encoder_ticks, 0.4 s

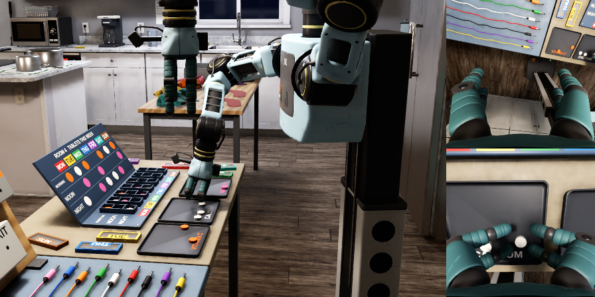R joints 75 53 -115 128 -134 70 8, 348 -175 19, 20 -4 -98, -18 -98 0, 22, tips 19 -19 109, 19 19 109, -19 19 109, -19 -19 109. L joints 3 125 20 116 -49 93 -58, 358 312 400, 0 0 -100, 0 -100 0, 112, tips 19 66 131, 19 -66 131, -19 -66 131, -19 66 131. Torso joints 733. Base. Camera 318 1277 572, -3 -96 -26, -100 4 -1
2904,2648,739,3504,520,2840,2142,22,19,-19,109,19,19,109,-19,19,109,-19,-19,109,2079,3468,2279,3364,1492,3104,1392,112,19,66,131,19,-66,131,-19,-66,131,-19,66,131,733,0,0,2048

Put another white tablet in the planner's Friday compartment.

2882,2638,732,3482,497,2824,2148,12,19,-14,109,19,14,109,-19,14,109,-19,-14,109,2080,3468,2279,3364,1492,3105,1392,112,19,66,131,19,-66,131,-19,-66,131,-19,66,131,733,0,0,2048
